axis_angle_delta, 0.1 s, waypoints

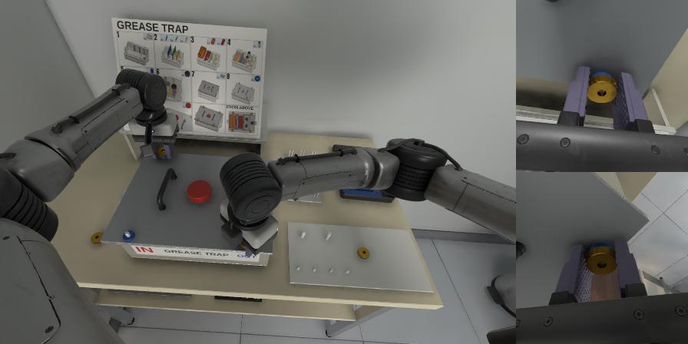R 334 184 176, 0 0 -100, -83 -56 0, 28. L 612 369 176, 0 0 -100, 16 99 0, 27. Base. Camera 128 222 615, 65 -15 -75, -17 -98 6

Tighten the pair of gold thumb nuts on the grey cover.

right position: 0.1 0.0 0.1; rotation: 0.00 0.01 1.00 0.6; gripper: 3.6
left position: 0.0 0.0 0.0; rotation: 0.00 0.00 1.00 0.4; gripper: 3.6
base: 0.0 0.0 0.0
